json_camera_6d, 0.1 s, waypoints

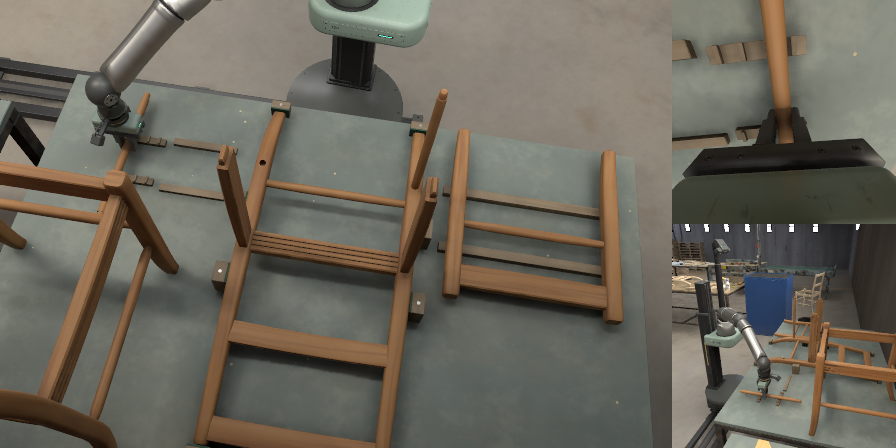R -539 -205 1581, -5 45 89, -98 -17 3, 20. Camera 1386, 3 -43 -90
{"arm": {"position": [-0.539, -0.205, 1.581], "rotation": [-0.170, 0.879, -0.446, -0.984, -0.173, 0.034], "gripper": 0.020}}

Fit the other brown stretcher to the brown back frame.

{"arm": {"position": [-0.531, -0.209, 1.553], "rotation": [-0.156, 0.890, -0.429, -0.987, -0.155, 0.037], "gripper": 0.000}}
